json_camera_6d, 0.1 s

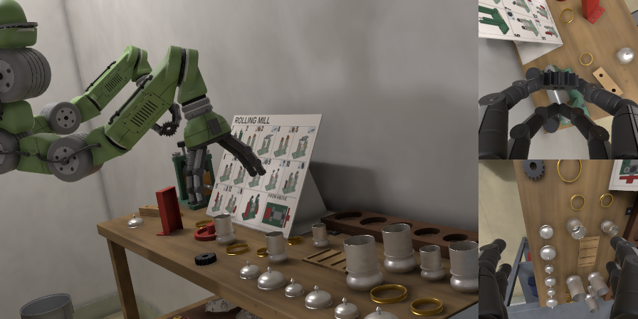R -24 49 1246, 37 92 10, 81 -37 46, 126, tips 18 -74 147, 18 74 147, -18 74 147, -18 -74 147. L -214 -95 1883, 46 87 -17, -89 46 -4, 37, tips 19 27 146, 18 -26 146, -18 -4 146, -18 7 146. Base. Camera 430, -17 -97 -16
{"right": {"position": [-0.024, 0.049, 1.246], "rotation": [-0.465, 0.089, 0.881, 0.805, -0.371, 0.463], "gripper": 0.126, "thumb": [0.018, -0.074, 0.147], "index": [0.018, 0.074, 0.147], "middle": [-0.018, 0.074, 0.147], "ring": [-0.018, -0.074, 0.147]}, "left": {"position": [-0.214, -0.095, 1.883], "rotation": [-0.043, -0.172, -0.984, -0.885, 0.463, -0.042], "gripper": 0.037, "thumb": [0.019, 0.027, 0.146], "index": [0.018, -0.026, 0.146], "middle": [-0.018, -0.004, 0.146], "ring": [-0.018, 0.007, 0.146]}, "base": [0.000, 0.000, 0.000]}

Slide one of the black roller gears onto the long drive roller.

{"right": {"position": [-0.024, 0.049, 1.246], "rotation": [-0.465, 0.089, 0.881, 0.806, -0.370, 0.463], "gripper": 0.126, "thumb": [0.018, -0.074, 0.147], "index": [0.018, 0.074, 0.147], "middle": [-0.018, 0.074, 0.147], "ring": [-0.018, -0.074, 0.147]}, "left": {"position": [-0.222, -0.102, 1.937], "rotation": [0.097, -0.305, -0.947, -0.874, 0.429, -0.227], "gripper": 0.022, "thumb": [0.019, 0.012, 0.141], "index": [0.018, -0.004, 0.138], "middle": [-0.018, 0.017, 0.134], "ring": [-0.018, -0.012, 0.135]}, "base": [0.000, 0.000, 0.000]}
